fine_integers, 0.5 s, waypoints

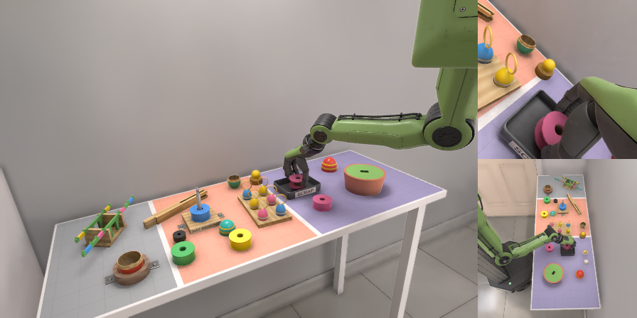R 458 -323 43, -3 -7 -100, 94 -34 0, 47, tips 15 14 125, 21 76 126, 4 76 126, -12 71 122. Base. Camera 71 505 498, 55 -74 -38, -81 -58 -6
45773,-32320,4253,25386,17809,-942,4651,1522,1430,12477,2066,7593,12556,360,7569,12554,-1230,7084,12199,0,0,0

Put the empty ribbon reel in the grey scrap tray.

45787,-32337,2734,25179,17989,-860,4366,1526,1600,12471,2060,7474,12549,357,7561,12552,-1226,7042,12194,-7,0,2
